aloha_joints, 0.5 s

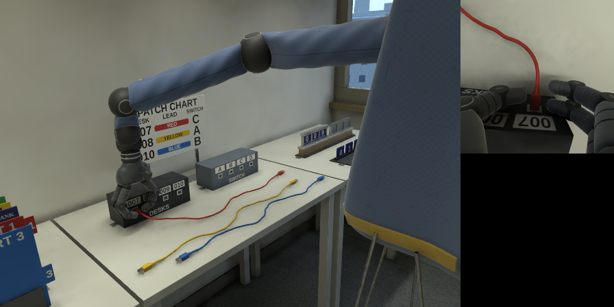R joints 89 -7 -109 60 -72 11 64, 832 230 46, -5 4 -100, -7 100 4, 29, tips 0 -27 159, 15 24 160, -15 25 160. Torso joints 694. Base. Camera -127 712 565, 69 -65 -31, -69 -72 -5
[1.546, -0.119, -1.894, 1.042, -1.262, 0.191, 1.119, 0.19, 0.000, -0.027, 0.159, 0.015, 0.024, 0.160, -0.015, 0.025, 0.160, 0.694, 0.000, 0.000, 0.000]

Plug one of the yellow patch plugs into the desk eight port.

[1.568, -0.099, -1.878, 1.137, -1.273, 0.179, 1.104, 0.18, 0.000, -0.026, 0.158, 0.015, 0.024, 0.160, -0.015, 0.025, 0.160, 0.694, 0.000, 0.000, 0.000]
